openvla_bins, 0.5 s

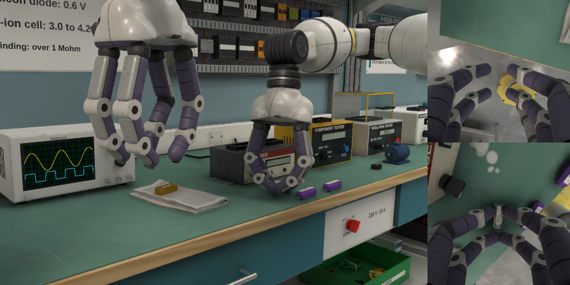R 157 105 1046, -6 100 1, 95 6 -32, 14, tips 29 -20 233, 29 20 233, -29 10 230, -29 -11 230. L -100 8 656, -1 99 16, 56 -13 81, 31, tips 29 28 235, 29 -28 235, -29 -28 235, -29 28 235. Camera 1103, 1 -99 -16

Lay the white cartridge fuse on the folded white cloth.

128 94 122 128 128 128 0 128 125 130 128 134 132 128 134 131 128 122 131 128 128 128 128 128 128 40 128 128 128 128 128 128 128 128 128 128 128 128
